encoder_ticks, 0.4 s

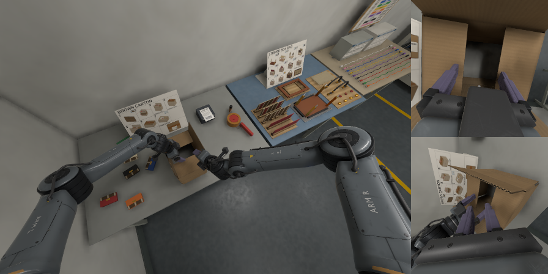R joints 81 20 -128 103 -5 -39 6, 488 39 320, 54 48 -69, -41 -57 -71, 26. L joints 54 31 -82 68 -50 -11 49, 541 153 205, 14 -31 -94, -91 -41 0, 94. Torso joints 760. Base. Head 0 63. Camera 223 0 1034, 45 0 -89, 0 -100 0
2969,2281,597,3218,1994,1610,2115,26,2660,2406,1115,2825,1478,1921,2605,94,760,0,0,2048,2047,2766

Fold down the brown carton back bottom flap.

2987,2351,626,3120,2000,1925,1822,26,2660,2406,1115,2824,1477,1923,2606,94,759,0,0,2048,2047,2766
